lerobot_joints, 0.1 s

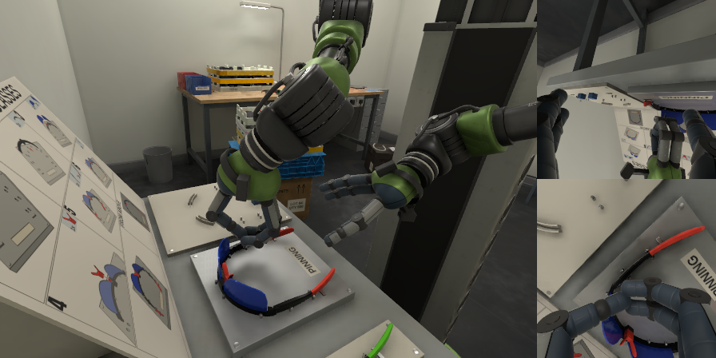R joints -33 -5 81 -46 -75 -88, 406 -113 33, 2 -8 -100, -67 74 -7, 0, tips 0 -4 128, 12 3 130, -12 5 131. L joints -92 -18 79 -65 -76 5, 243 -70 48, 53 -63 -57, 73 68 -6, 126, tips 0 75 145, 12 -74 147, -12 -74 147. Torso joints 793. Base. Camera 614 184 313, -59 -69 -43, -77 63 4
{"right_j1.pos": -33.0, "right_j2.pos": -5.4, "right_j3.pos": 81.3, "right_j4.pos": -45.7, "right_j5.pos": -75.1, "right_j6.pos": -87.6, "right_grip.pos": 0, "right_thumb_x.pos": 0.0, "right_thumb_y.pos": -4.4, "right_thumb_z.pos": 128.1, "right_index_x.pos": 11.5, "right_index_y.pos": 3.4, "right_index_z.pos": 129.8, "right_middle_x.pos": -11.5, "right_middle_y.pos": 5.1, "right_middle_z.pos": 131.0, "left_j1.pos": -92.4, "left_j2.pos": -18.1, "left_j3.pos": 79.0, "left_j4.pos": -64.9, "left_j5.pos": -76.3, "left_j6.pos": 4.7, "left_grip.pos": 100, "left_thumb_x.pos": 0.0, "left_thumb_y.pos": 75.2, "left_thumb_z.pos": 145.4, "left_index_x.pos": 11.5, "left_index_y.pos": -74.1, "left_index_z.pos": 146.5, "left_middle_x.pos": -11.5, "left_middle_y.pos": -74.1, "left_middle_z.pos": 146.5, "t1.pos": 793.2, "forward.pos": 0.0, "left.pos": 0.0, "turn_left.pos": 0.0}

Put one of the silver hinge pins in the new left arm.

{"right_j1.pos": -33.5, "right_j2.pos": -4.2, "right_j3.pos": 79.7, "right_j4.pos": -46.9, "right_j5.pos": -77.1, "right_j6.pos": -88.3, "right_grip.pos": 0, "right_thumb_x.pos": 0.0, "right_thumb_y.pos": -1.1, "right_thumb_z.pos": 126.3, "right_index_x.pos": 11.5, "right_index_y.pos": 0.9, "right_index_z.pos": 128.7, "right_middle_x.pos": -11.5, "right_middle_y.pos": 0.5, "right_middle_z.pos": 128.0, "left_j1.pos": -92.4, "left_j2.pos": -18.1, "left_j3.pos": 79.0, "left_j4.pos": -64.9, "left_j5.pos": -76.3, "left_j6.pos": 4.7, "left_grip.pos": 100, "left_thumb_x.pos": 0.0, "left_thumb_y.pos": 75.2, "left_thumb_z.pos": 145.4, "left_index_x.pos": 11.5, "left_index_y.pos": -74.1, "left_index_z.pos": 146.5, "left_middle_x.pos": -11.5, "left_middle_y.pos": -74.1, "left_middle_z.pos": 146.5, "t1.pos": 793.2, "forward.pos": 0.0, "left.pos": -0.1, "turn_left.pos": 0.0}
